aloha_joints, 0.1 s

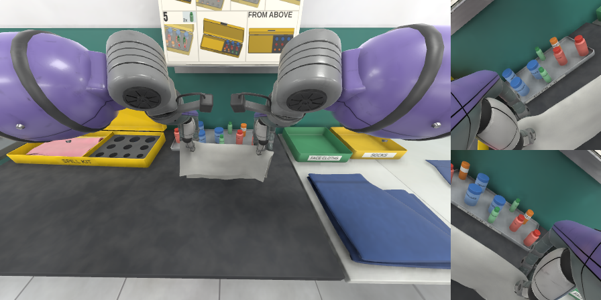R joints 133 42 -85 123 -114 91 -98, 502 -89 181, 2 0 -100, 100 -5 1, 4, tips 16 39 123, 21 57 125, 4 60 125, -13 54 122. L joints 131 42 -82 121 -115 89 -105, 512 86 181, 2 0 -100, -100 5 -2, 2, tips 16 -43 122, 21 -60 125, 4 -58 125, -13 -55 121. Torso joints 343. Base. Head 0 38. Camera 196 -1 415, 79 0 -62, 0 -100 0
[2.279, 0.741, -1.434, 2.116, -2.004, 1.547, -1.833, 0.02, 0.016, -0.043, 0.122, 0.021, -0.060, 0.125, 0.004, -0.058, 0.125, -0.013, -0.055, 0.121, 2.329, 0.726, -1.480, 2.145, -1.986, 1.596, -1.702, 0.04, 0.016, 0.039, 0.123, 0.021, 0.057, 0.125, 0.004, 0.060, 0.125, -0.013, 0.054, 0.122, 0.343, 0.000, 0.000, 0.000, -0.002, 0.663]

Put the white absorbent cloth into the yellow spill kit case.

[2.279, 0.741, -1.433, 2.117, -2.003, 1.548, -1.832, 0.00, 0.018, -0.055, 0.117, 0.020, -0.050, 0.121, 0.004, -0.054, 0.123, -0.013, -0.055, 0.121, 2.330, 0.727, -1.480, 2.146, -1.986, 1.597, -1.701, 0.00, 0.017, 0.054, 0.117, 0.021, 0.047, 0.121, 0.004, 0.055, 0.123, -0.013, 0.054, 0.122, 0.343, 0.000, 0.013, 0.000, -0.002, 0.663]
